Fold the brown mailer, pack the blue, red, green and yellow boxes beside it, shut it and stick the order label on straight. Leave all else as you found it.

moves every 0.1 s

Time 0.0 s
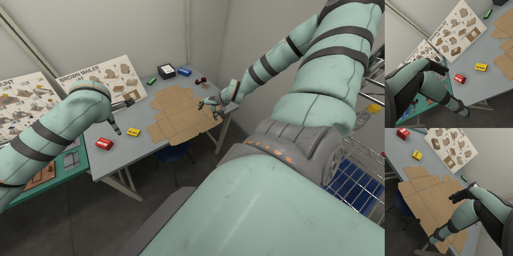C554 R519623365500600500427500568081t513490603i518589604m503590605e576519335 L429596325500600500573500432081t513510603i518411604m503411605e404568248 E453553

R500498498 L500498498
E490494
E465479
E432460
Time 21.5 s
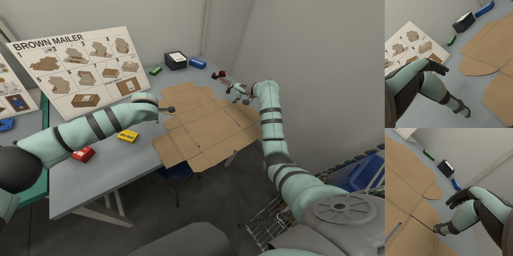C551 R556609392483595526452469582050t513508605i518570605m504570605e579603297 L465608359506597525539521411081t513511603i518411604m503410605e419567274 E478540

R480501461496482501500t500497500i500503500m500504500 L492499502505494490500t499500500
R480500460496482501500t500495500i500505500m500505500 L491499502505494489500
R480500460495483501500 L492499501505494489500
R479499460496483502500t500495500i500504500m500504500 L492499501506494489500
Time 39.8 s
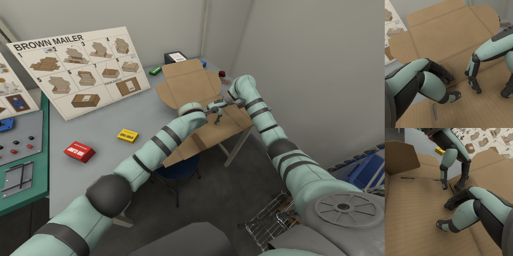C551 R530618359496595468402504522034t513518604i518561605m503567607e580594305 L512614357540588526553500416026t513480605i518441606m503441605e459586269 E478540

Rm499508500e491506499
Rm499507501e480512498
Rm499505501e474514497
Rm500504501e472513498
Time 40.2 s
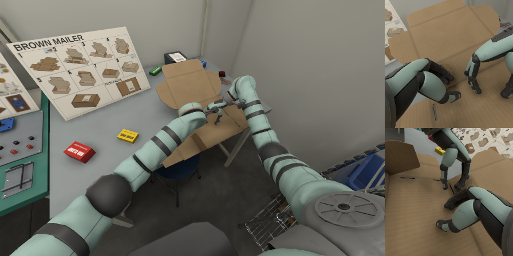C551 R530618358496594467403503522034t513518604i518561605m503567606e574598304 L512614357540588525553500416026t513480605i518441606m504441605e459586269 E478540

Rm500502501e472511498
Rm500501501
Rm500500501
Rm500500501 Lm500499501
Rm500499500
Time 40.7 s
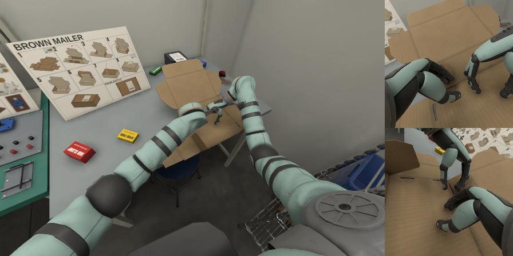C551 R530618358496594467402504522033t513518604i518561605m503566606e568600303 L512614357540588525553500415026t513480605i518441606m504441605e460586269 E478540

Rm500498500
R500502498m500497500 L500496497t500502500i500498500m500498500
R500505497498500497500m500496500 L500486491e495499502
R500508496497500496500m500495500 L501476486t500503500i500497500m499496500e489497504
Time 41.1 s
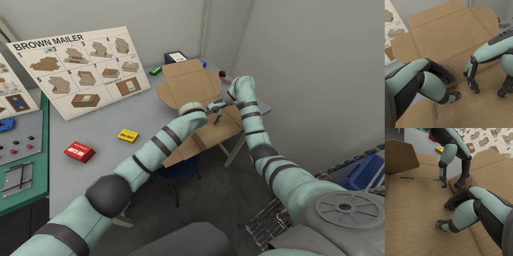C551 R530618358497594467403505522033t513518604i518561605m503565605e567600303 L512611356540588526554500416029t512481605i518440606m504439606e459587269 E478540

Rm500495501 L500471483501501499500t500504500i500496500m499495500e484495506
R502505496t500497500i500503500m500498502 L497469483501502497500t500503500i500497500m500498500e477495507
R504498493501501498500m500499502 L492468483503504494500t500505500i500495500m500497500e468495506
R506490490503501498500t500495500i500505500m500502502 L487470483504505492500t500503500i500498500m500499500e461496504
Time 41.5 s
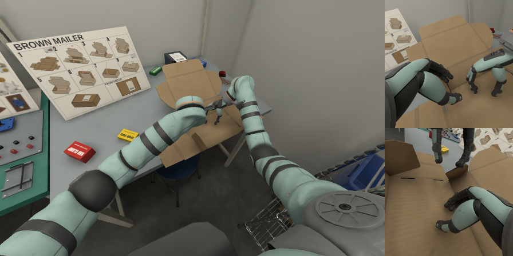C551 R530618358498594466403506522033t513517604i518562605m503563605e568600303 L512600350543586527552501414036t512485605i518437606m503436606e449585271 E478540

R505482489503502499500m500503501 L483475481505504492500t500505500i500495500m500495500e457495502
R503478489503502500500t500497500m500504500 L481483479506503493500t500502500i500498500m500498500e456495498
R503479489504501500500t500496500i500504500m500505499 L479493477507501494500t500506500i500494500m500494500e457497494
R504481489504501500500t500497500i500502500m500503499 L477502476507498495500t500503500i500497500m500498500e463507487
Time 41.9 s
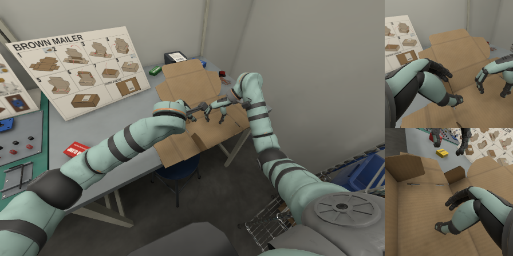C551 R532611353498596473403505525043t513512604i518567605m503567606e574601300 L504591340554577534548504412046t512490605i518432606m503431606e430584270 E478540

R505483490503501500500t500495500i500505500m500505499 L477508475507497496500t501506500i500494500m500494500e470517481
R505485490502501501500t500497500i500503500m500502500 L477510475508497496500t501503500i500497500m500497500e474521476
R506487489502501501500t500494500i500506500m500505500 L476511476508496496500t500506500i500494500m500494500e475521474
R506487488502501501500t500497500i500503500m500503500 L476511475508496497500t500504500i500497500e477520473
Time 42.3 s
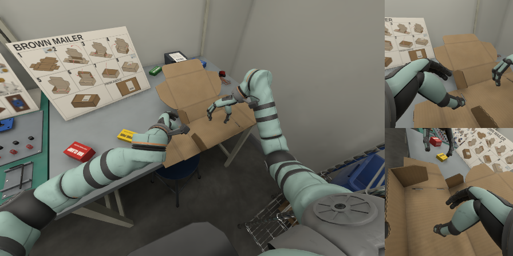C551 R535604349497597478404503527052t513507604i518572606m503571605e580600298 L494595330557568546553512416056t513495605i518426606m503426606e418593260 E478540

R505488488502501500500t500494500i500505500m500506500 L477510475508496497500t500506500i500494500m500494500e478518471
R505489487502501500500t500497500i500503500m500503500 L477510475508496497500e478516469
R506490488502501501500t500494500i500506500m500506500 L476511475509496497500t500506500i500494500m500495500e478514467
R506492488t500497500i500503500m500503500 L477512476509495497500m500496500e480513466
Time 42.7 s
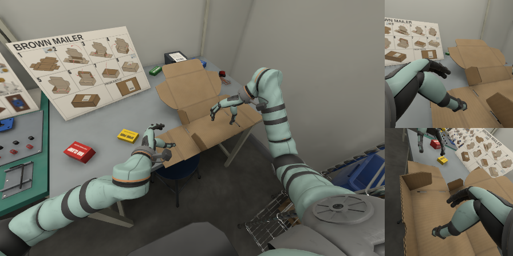C551 R537600345496598481404502529061t512503604i518576606m503576605e586600295 L485599321557561556558519421068t513501605i518420606m503420606e408600246 E478540

R506493488501500500500t500494500i500505500m500506500 L478514478509495496500t500505500i500496500m500495500
R507495488t500496500m500503500 L480519479510494496500t500504499i500496499m500495499e491519458
R507497487501500500500t500494500i500505500m500506500 L482526481511492497500t500504499i500496499m500495499e502527450
R507498487t500497500m500503500 L485533484512492498500t500503499i500496499m500496500e512529447
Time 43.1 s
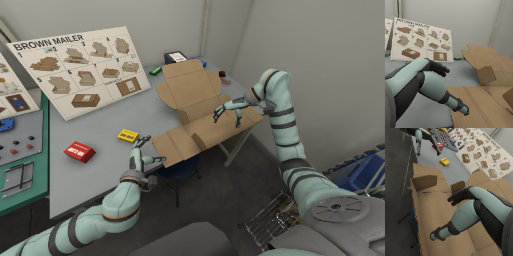C551 R540598339496598483404501529075t512495604i518583606m503583605e590601292 L474608312553547571567527431081t513508604i518413605m503414605e404609227 E478540

R508500488t500495499i500505499m500506500 L490539489511493498500t500503499m500497500e521528450
R507505489 L495538493508494498500e525523461
R506515491t500496499i500503499m500504500 L499523496e516512479
R504526493 L500506498
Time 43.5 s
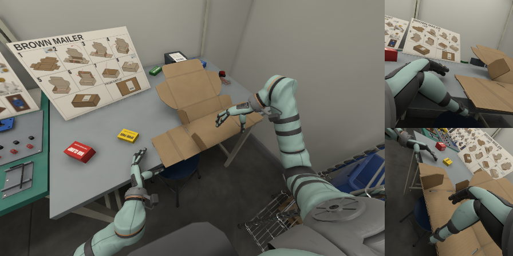C551 R544602335496598483404501529081t512491604i518588605m503588605e592604287 L471622309548537580573534440081t513510603i518411604m503411605e412618211 E478540

R501535496 L499500499
R499537500
R496528505e475517492
R494516507
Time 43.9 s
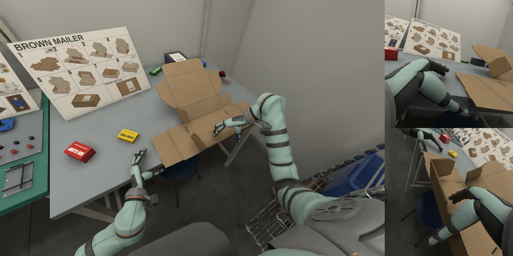C551 R543616336495598483404500529081t513488603i518589604m503589605e584612280 L471622309548537580573534441081t513510603i518411604m503411605e413618211 E478540

R495509505
Rt498503501
R498503502499500500500t497505502m500501500
Rt497506502
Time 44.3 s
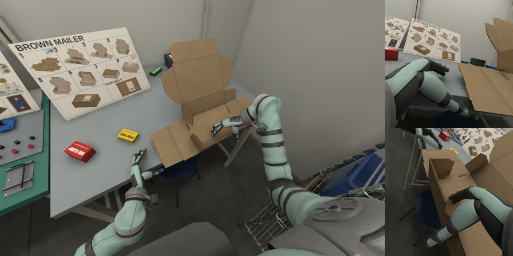C551 R542618337496599484405501530081t515485602i518589604m504589605e582613282 L471622310548537580573534441081t513510603i518411604m503411605e412618212 E478540

R498505502t496507503 L503499503
R498510502t496508503 L514499509e520508503
R498513502t495509503m499502500e496504497 L520496513499499498500e529511506
R499513502m499503500 L512488511495497493500
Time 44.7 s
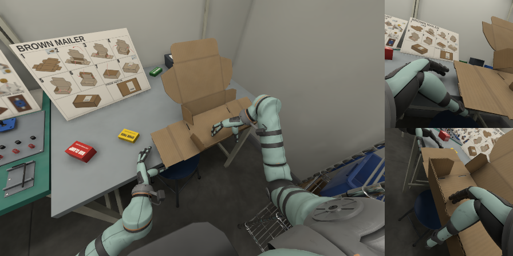C550 R542618338495599485405500530081t515484601i518589604m504589605e581614282 L476622313548536580574533441081t512510603i518411604m503411605e419621215 E478540

R498513503t495512503 L503482507493495488500
Rt494511503 L499483506493495485500t501500500
Rt494510503m499502501 L499486506493496484500
R497512504t494510503 L501489507494497483500t502500500
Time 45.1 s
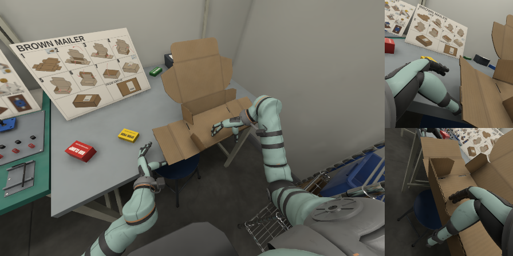C550 R542618338495599486405499530081t514487602i518589604m504589604e581614282 L477615315550535580581513443081t512511603i518411604m503411605e428623215 E478540

L503492511494499484500
Rt493514503 L506495520493503489500e505498519
Rt493513503m499501501 L509498530493507494500t503500500e497493531
L511502538493512499500e490487540
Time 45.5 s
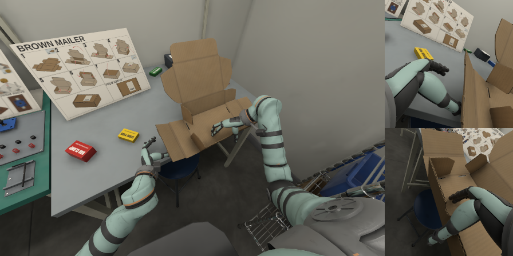C550 R542618338495599486405499531081t514489603i518589604m504590605e581614282 L480612320558531575581492442081t511510603i518411604m503411605e430623223 E478540

Rt494511502 L513504541493515503500t504500500e485481546
L511504541493516504500e482476547
Rt493512502 L508503539492516503500t505500500i500501500m500501500e481472545
Rt497506501 L504500536491515503500t505499500e480467543
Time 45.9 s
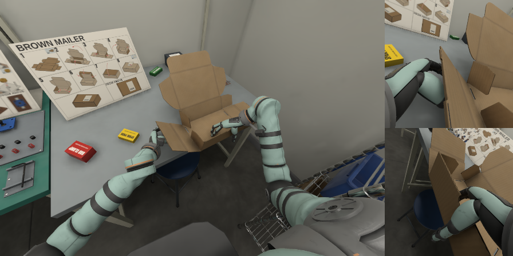C551 R542620338494599485405499530079t508498605i518589604m505589605e580614280 L486614337573542554564487424081t512510603i518412605m503411605e423612241 E478540

Rt502497500 L501497530491515503500t504497500m500502500
Rt503493499 L500496527491515502500t505497500
Rt504493498m496504502 L500496526491515502500t504496501i500497499
Rt503494498 L501497523492516501500t504496501
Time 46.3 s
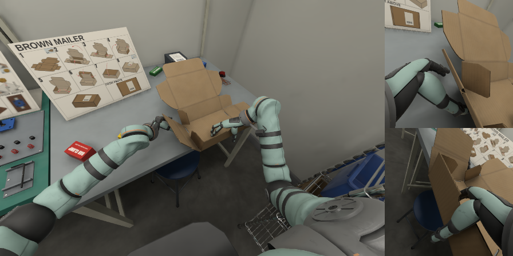C551 R542620338493599485404498530081t511493604i518589604m504589605e580614280 L488614349581550530545478413081t513508603i518416606m503413605e416595258 E478540

Rt503495498 L503497519494517500500t505496501
Rt502496498m497504501 L505497514496517499500t504498500i500497499m500499500
Rt501498499 L507497511497517498500t503498500i500498499
Rt500501500m496504501 L509497509498516498500t503499500i500497499m500498500
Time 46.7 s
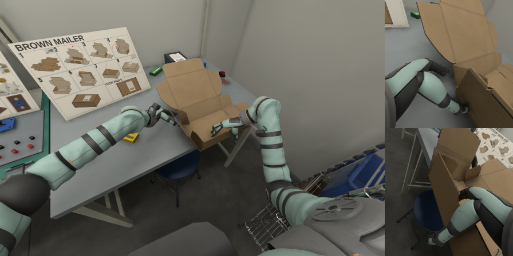C551 R542620338493599485404497529081t514489602i518589604m504589606e581614280 L490613355587550504520472406080t514506603i518414605m503412605e418582268 E478540

Rt500503501 L511496506499514498500t502497501i500499500m500502500
Rt500504501m496504500 L511495499501509500500e509495506
Rt500504501 L510494493503503502500t501495502i500503500m500505500
Rt500504501 L511493490503499502500t501497502
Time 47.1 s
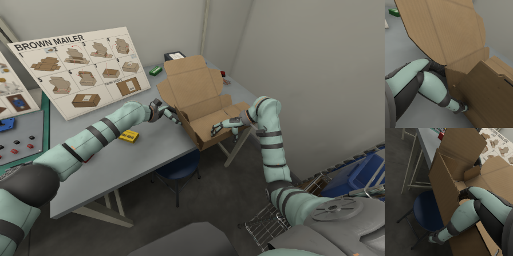C551 R542619338492599485404497529081t514493603i518589604m504589605e581614280 L494611355586550493507474404076t514503604i517414605m503414605e421579271 E478540

L513492488503497502500t500498502i501499500m500503500
Rt500501500m496505500 L513492486502494502500t499496500i501501500m501500500
L511493486501493501500t500492500i500505501m500501500
L506496491
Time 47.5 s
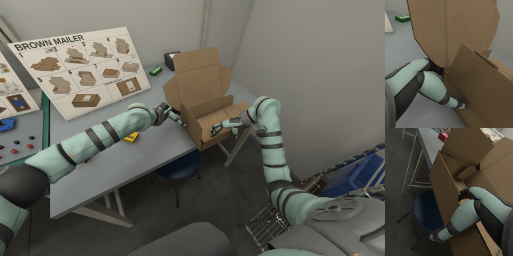C551 R542620338493599485404497529081t514495603i518589604m504589605e581614280 L499607350585552502516477404069t511497605i517415605m503416605e417578270 E478540

Rt499499500m496505501 L503498497500499499500
L501499499i500504501m500502500
Rt499500500 Lt501501499
Li501503500
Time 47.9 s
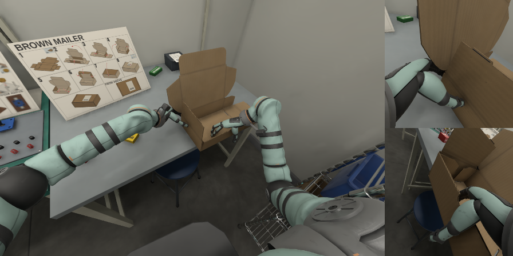C551 R542619338493599485404497529081t513494603i518589604m504589605e581614280 L500607349586552502516477404064t511494605i517417606m503418605e417578270 E478540

Lt501502500
Rm496505500 Lt502502500i500501500
Lt502502500
Lt502502500
Rm496506500 Li500501500m501500500
Lt502502500
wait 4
Lt501501500
hold
Rt501500500
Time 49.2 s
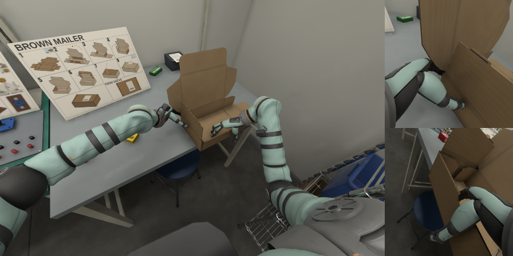C551 R542620338493599485404497529081t514494603i518589604m504590605e581614280 L500607349586552502516477404068t511498604i517417605m504418605e417578270 E478540

Rm495506499
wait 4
Rt499500500
hold
hold
Rm496506501
hold
hold
L499496500495498495500
L499492501489496489500t501502500
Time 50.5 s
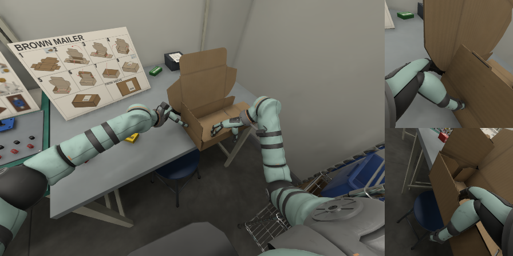C551 R542620338493599485404497529081t513494603i518589604m503590605e581614280 L499607349587549502517474405068t511498604i517417605m504417605e417578270 E478540

L499491501487496487500t501506500i500498500m500498500
L499491501488496487500t502505500i500501500m500501500
L500491501489494487500t502509499i500496499m500496500
L501493501490492488500t502505500i500499501m500500501
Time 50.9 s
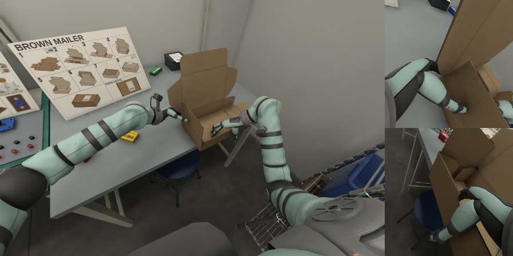C551 R542620338492599485404497529081t513494603i518589604m503589605e581614280 L500602350596529502516451414081t511507604i517415605m504412605e417579269 E478540

L503496501493488490500t502505499i500497500m500499500
L505499501496485492500t502500501i500502501m500504501
L507501502499484493500t501494502i500504501m500502501
Rm495507499 L508502504501484493500t501489503i500506502m500503501
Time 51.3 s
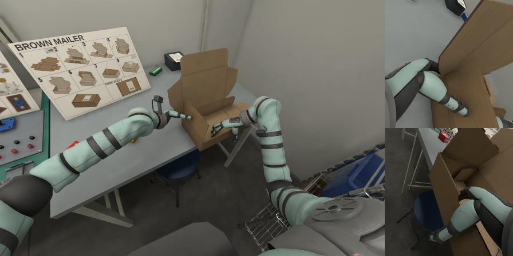C551 R542620338493599485404497529081t513494603i518589604m503589605e581614280 L502601351596517522528445421081t511508604i517417606m504412605e418584267 E478540

L508504505502486493500i500505501
Rt500498500 L508506505502488494500e520524490
Rt500496501 L507507506503491497500
Rt500496500m496506500 L507507507503495500500
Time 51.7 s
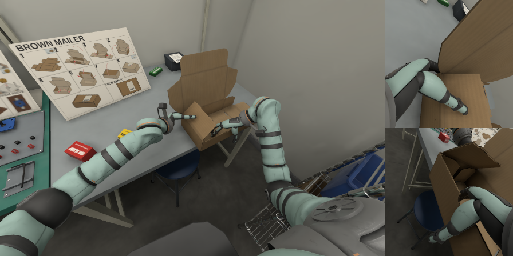C551 R542620338493599485404497529081t513492603i518589604m503590605e580614280 L504603353593509536535445424076t511506605i517421607m504414606e425594264 E478540

L507509508502496502500
L508509508501495504500
Rm497506500 L512509509500493505500t500493501
L515509508500491506500
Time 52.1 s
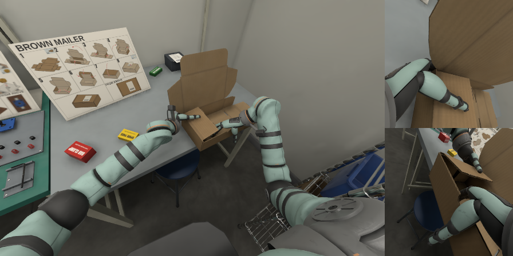C551 R542620338493599485404497529081t513490603i518589604m503590605e580614280 L508606357590512542542448426072t514503606i517421607m504415606e433596264 E478540

L512509504505494508500
R500506501t499500500 L507508500509498509500
R507503506 L504505499507499506500
R515500511 Lt498498500
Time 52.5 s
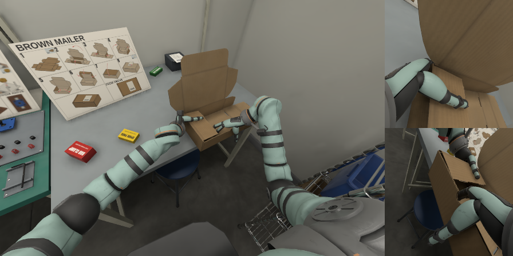C551 R545620339493599484404498529081t513489603i518589604m503597604e582614281 L511609358586518548551459424069t516499606i517420607m504415606e440599262 E478540

R518491511m496501501
R516480508499501498500t500501500i500499500m497494501 Li500501500m500501500
R507469503500506498500m502493500e516485512
R499464498500511499500t500503501i500498501m503492500e512488509
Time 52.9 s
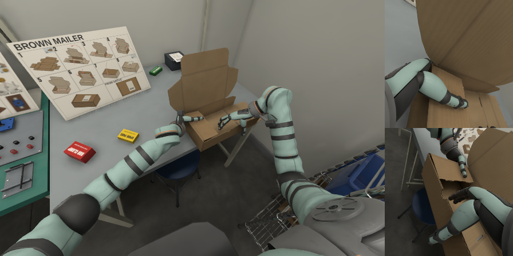C551 R549612341495599484406501533081t513490603i518587605m500592605e589608284 L511609357586518548551458425068t516499606i517421607m504415606e439599261 E478540

R495467496501515499500m503494500
R493473495502516499500t500504501i500496501m502497500
R488478493503510500500t500504501i500498500m501500500
R484481491504502500500t500508502i500496501m500499501
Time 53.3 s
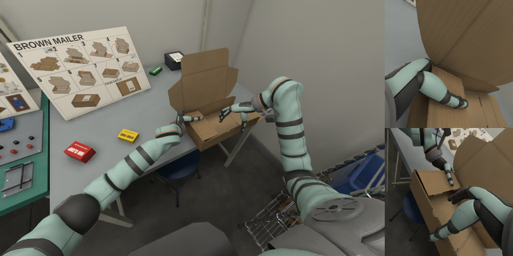C551 R545599339494599489414500551078t513495605i518584605m504587605e593604286 L511609357586518548551459425068t516499606i517421607m504415606e440599261 E478540

R483487492504493500500t500501500i500501500m500499500e494497509
R484494494504485499500t500504501i500498501m500498500e490499510
R485498495503482499500t500498499i500499499e490499510
R486500495503482500500i500500499m500501500
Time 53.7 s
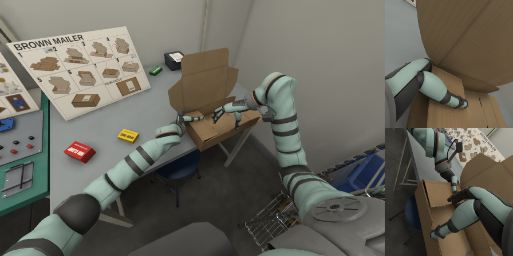C551 R538597337497600494405499531074t513498605i518582606m504585605e590603290 L511609357586518548551459425068t516499606i517421607m504415606e440599261 E478540

R486499495504482500500t500503500i500499500m500499500
R487499494504482499500t500500499i500499500m500498500
R487499494503482500500t500501500m500499500
R486499495503482500500t500504500i500496500m500499500e489498509
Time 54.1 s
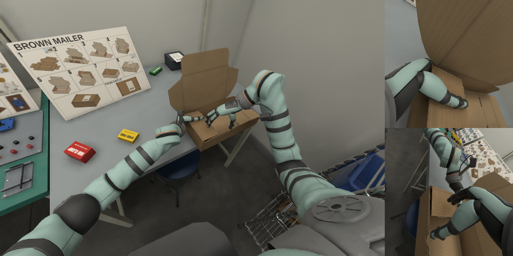C551 R532597335499600498400499504072t513498605i518581606m504584605e588602293 L511609357586518548551459425068t516499606i517421607m504415606e440599261 E478540

R486498495504482500500t499500500i500501500m500501500e490497510
R486499494504482499500t500504500i500499500m500498500e497493510
R487499495504483499500t500498500i500501500
R487498495503483500500t500501500m500499500
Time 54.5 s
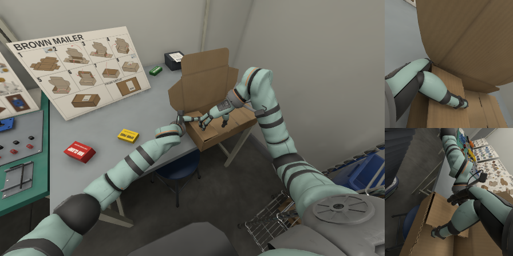C551 R526597333500600504403501476069t513500605i518580606m504583605e585599297 L511609357586518548551459425068t516499606i517421607m504415606e440599261 E478540

R486499494503482500500t500505500i500497500m500498500e496491511
R486500494504483500500t500501500i500497500m500495500e496491511
R487502495504484499500e492495508
R489504495503486499500t500502500m500499500e491497506
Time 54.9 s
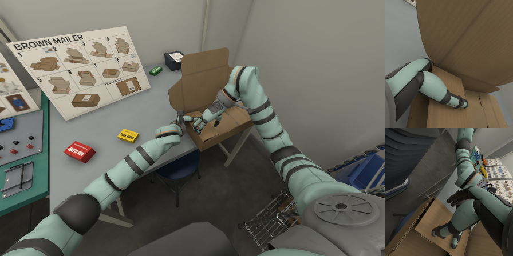C551 R520598331499600510412504452064t513502605i518578606m504579605e583596302 L511609357586518548551459425068t516499606i517421607m504415606e440599261 E478540

R493503496501491500500t500499500m500499500e495498503
hold
hold
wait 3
R502500500
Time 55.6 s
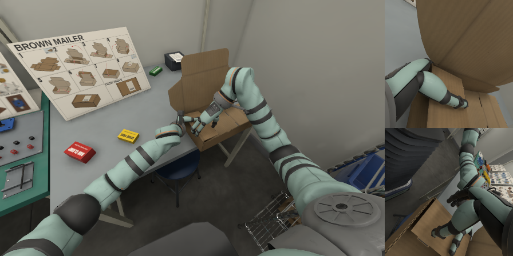C551 R519599331498600510415504448064t513501605i518578606m504578605e582595302 L511609357586518548551459425068t516499606i517421607m504415606e440599261 E478540

hold
hold
R500499500
hold
R500499499t500501500m500498500 Lt497498500m500501500
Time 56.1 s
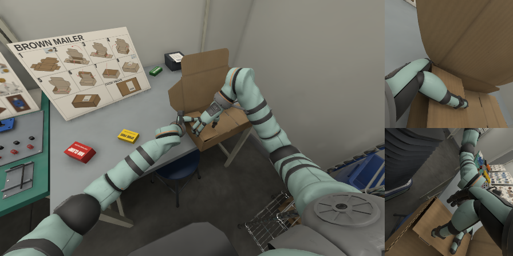C551 R519600331498600510415504448064t513501605i518578606m504578605e583596302 L511609357586518548551459425068t516499606i517421607m504415606e440599261 E478540

R499504498501499499500t500502500m500499500
R497510497501498499500t501512500i500493500m500496499
R497514497500498500500t500502500i500497500m500496500
R499515498499499502500t500502499i500497499m500495500
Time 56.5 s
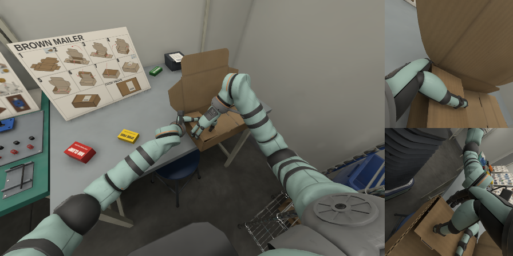C551 R518604330499599510416504446054t513508605i518573606m504575605e581598300 L511609357586518548551459425067t516498606i517421607m504416606e440599261 E478540

R500514498498499504500t500501499i500497499m500496500
R499514498497499505500t500503500i500496500m500495500
R499512499498500504500i500498500m500499500e491514490
R498509499499500503500t501513500i500491500m500496500e491511493
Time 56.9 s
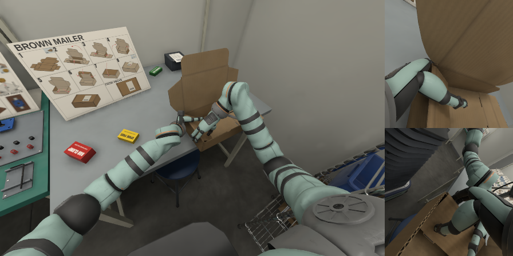C551 R518610330492599507416497445048t513510604i518570605m504570605e579604296 L511609357586518548551459425067t515498606i517421607m504416606e440599261 E478540

R498507498t500507500i500495500m500498500e493508495
R498506498499499501500t500506500i500496500m500497500
R497505497t500506499i500496500m500496500
R498504498
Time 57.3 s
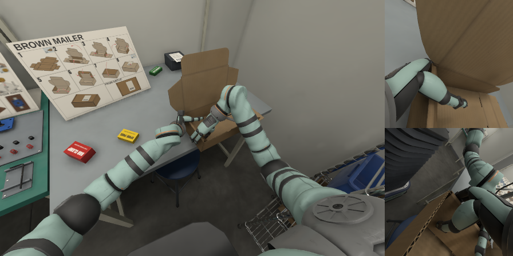C551 R517613329491599506417495444035t512517604i518563605m504565605e577606294 L511609357586519548551459425067t515498606i517421607m504416606e440599261 E478540

R498504498500500501500t501505499i500496499m500496499
R497503497500499501500t501505500i500497500m500497500
R497502497
R497502498500499500500t501504500i500498500m500498500
